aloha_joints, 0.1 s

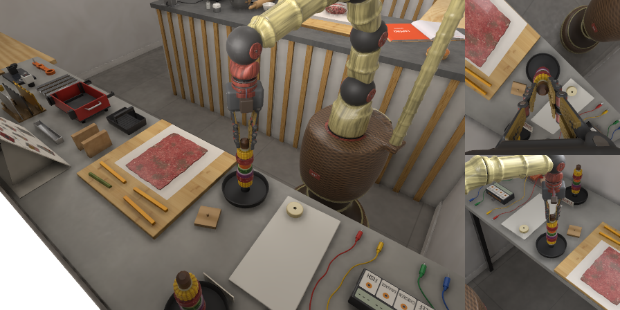R joints 0 9 18 78 0 75 -57, 619 4 227, 1 0 -100, -85 53 -1, 24. Torso joints 96. Base. Camera 1024 493 759, -43 -59 -68, -78 62 -4
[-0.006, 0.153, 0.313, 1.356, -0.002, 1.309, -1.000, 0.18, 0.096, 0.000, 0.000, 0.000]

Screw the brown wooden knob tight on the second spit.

[-0.005, 0.157, 0.312, 1.354, 0.004, 1.313, -0.481, 0.00, 0.096, 0.000, 0.000, 0.000]
